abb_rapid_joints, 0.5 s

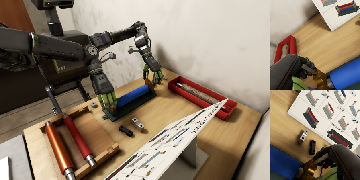R joints 123 9 -111 108 -100 73 -74, 450 31 910, 0 1 -100, 100 -9 0, 68, tips 15 6 124, 21 91 125, 4 86 125, -12 87 122, -27 89 109. L joints 131 73 -123 122 74 -67 57, 453 314 912, -1 -2 -100, -100 -9 1, 66, tips 15 -6 124, 21 -88 125, 4 -86 125, -13 -86 122, -27 -89 109. Torso joints 284. Base. Camera 867 -193 1321, -59 55 -60, 67 75 3
T_ROB_R: MoveAbsJ [122.7,9.3,-111.2,107.7,-100.5,73.0,-74.3], vmax, fine, tool0;
T_ROB_R: g_MoveTo 67.6;
T_ROB_R: Set_thumb [15.1,5.7,124.1];
T_ROB_R: Set_index [21.5,90.7,125.4];
T_ROB_R: Set_middle [4.0,85.8,125.2];
T_ROB_R: Set_ring [-12.3,86.7,121.7];
T_ROB_R: Set_little [-27.4,89.1,109.1];
T_ROB_L: MoveAbsJ [131.0,72.8,-123.1,121.7,74.1,-66.8,57.0], vmax, fine, tool0;
T_ROB_L: g_MoveTo 65.8;
T_ROB_L: Set_thumb [15.1,-6.0,124.2];
T_ROB_L: Set_index [21.2,-87.9,125.4];
T_ROB_L: Set_middle [3.7,-85.8,125.4];
T_ROB_L: Set_ring [-12.8,-86.3,121.8];
T_ROB_L: Set_little [-27.1,-89.2,109.1];
Set_torso [284.4];
Set_base [0.0,0.0,0.0];

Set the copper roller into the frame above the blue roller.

T_ROB_R: MoveAbsJ [127.2,11.9,-107.8,106.5,-95.0,77.0,-77.0], vmax, fine, tool0;
T_ROB_R: g_MoveTo 66.4;
T_ROB_R: Set_thumb [14.9,5.5,124.8];
T_ROB_R: Set_index [20.5,86.9,125.4];
T_ROB_R: Set_middle [4.0,87.7,125.1];
T_ROB_R: Set_ring [-12.3,88.0,121.7];
T_ROB_R: Set_little [-27.1,90.2,109.2];
T_ROB_L: MoveAbsJ [134.6,74.8,-120.0,120.0,79.2,-71.3,51.5], vmax, fine, tool0;
T_ROB_L: g_MoveTo 68.7;
T_ROB_L: Set_thumb [14.7,-4.9,123.7];
T_ROB_L: Set_index [21.2,-88.2,125.4];
T_ROB_L: Set_middle [3.7,-88.9,125.3];
T_ROB_L: Set_ring [-12.8,-88.7,121.8];
T_ROB_L: Set_little [-27.1,-90.9,109.0];
